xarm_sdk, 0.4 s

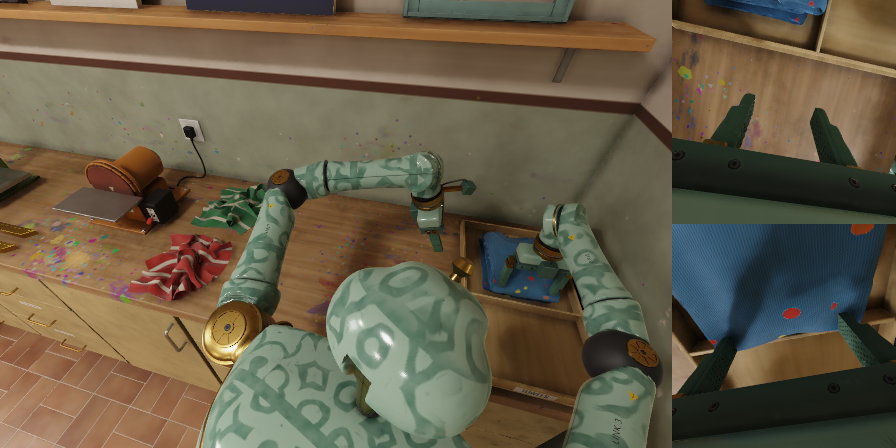R 662 -147 75, -6 -4 -100, 40 -92 1, 109. L 582 82 184, 23 -29 -93, -92 -37 -11, 60. Base. Camera -4 -46 738, 58 44 -68, 60 -80 -1
right.set_servo_cartesian([661.9, -146.9, 75.0, 179.6, 4.2, 23.5])
right.set_gripper_position(843)
left.set_servo_cartesian([582.0, 81.7, 183.9, -173.0, -20.9, -70.8])
left.set_gripper_position(466)
base.move(0.0, 0.0, 0.0)

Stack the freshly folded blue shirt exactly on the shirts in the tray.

right.set_servo_cartesian([649.8, -152.2, 80.8, 179.7, 7.8, 23.5])
left.set_servo_cartesian([582.2, 81.7, 183.6, -173.0, -20.9, -70.8])
base.move(0.1, -0.2, 0.0)
